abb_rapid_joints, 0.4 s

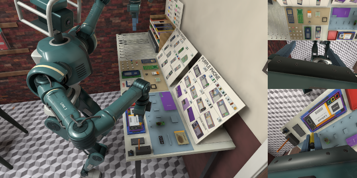R joints 85 47 -84 105 -93 93 66, 453 -201 100, 0 0 -100, 15 99 0, 13. L joints 155 46 -123 94 -47 106 -139, 381 263 401, 0 0 -100, 0 -100 0, 110. Torso joints 390. Base. Camera 488 -760 776, -9 75 -65, 99 11 -2
T_ROB_R: MoveAbsJ [85.0,47.2,-84.3,105.0,-92.9,93.0,66.4], vmax, fine, tool0;
T_ROB_R: g_MoveTo 12.8;
T_ROB_L: MoveAbsJ [155.2,45.6,-123.3,93.8,-47.2,105.6,-139.1], vmax, fine, tool0;
T_ROB_L: g_MoveTo 110.0;
Set_torso [389.9];
Set_base [0.0,0.0,0.0];

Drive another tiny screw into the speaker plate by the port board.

T_ROB_R: MoveAbsJ [86.3,47.3,-85.6,105.2,-92.3,92.3,13.3], vmax, fine, tool0;
T_ROB_R: g_MoveTo 0.0;
T_ROB_L: MoveAbsJ [155.3,45.4,-123.2,93.3,-47.1,105.9,-139.2], vmax, fine, tool0;
Set_torso [387.3];
Set_base [0.1,0.0,0.0];
